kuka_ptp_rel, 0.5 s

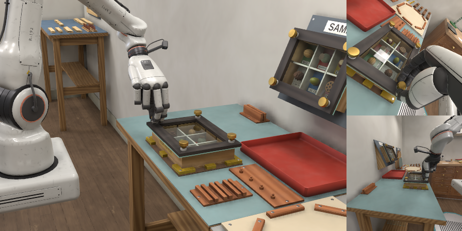R joints -29 6 119 -61 91 104, 469 83 93, 0 0 -100, 5 -100 0, 16, tips 21 48 176, 33 86 178, 9 85 178, -14 57 86, -30 57 78. Torso joints 469. Base. Camera 14 -1145 555, 37 87 -33, 92 -39 1

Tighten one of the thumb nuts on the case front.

PTP_REL {A1 10.98, A2 13.62, A3 -18.33, A4 12.43, A5 25.26, A6 23.69}
GRIP(0.7)
SET_thumb({thumb_x -0.8, thumb_y 1.6, thumb_z -0.1})
SET_index({index_x 0.2, index_y -1.6, index_z -0.2})
SET_middle({middle_x -0.6, middle_y -1.5, middle_z 0.2})
SET_ring({ring_x -0.9, ring_y 1.8, ring_z -6.0})
SET_little({little_x -1.5, little_y 1.8, little_z -5.1})
